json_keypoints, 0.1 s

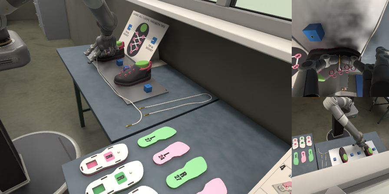R 588 38 61, 21 45 -87, -96 28 -9, 5, tips 0 -16 158, 30 111 168, 0 12 160, -30 111 168. Base. Camera 50 -923 532, 56 59 -58, 76 -64 9
{"arm": {"points": [562.3, -16.0, 165.1, 599.4, 34.4, 61.9, 575.7, 41.4, 59.8], "thumb": [0.0, -16.2, 157.9], "index": [30.3, 110.9, 168.1], "middle": [0.0, 11.9, 159.9], "ring": [-30.3, 110.9, 167.8]}, "base": [0.0, 0.0, 0.000]}

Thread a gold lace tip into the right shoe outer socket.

{"arm": {"points": [565.0, -8.2, 173.7, 604.1, 40.2, 69.8, 573.4, 49.5, 67.5], "thumb": [0.0, -19.6, 157.8], "index": [30.3, 120.9, 160.1], "middle": [0.0, 16.3, 159.8], "ring": [-30.3, 121.8, 158.8]}, "base": [0.1, 0.0, 0.000]}
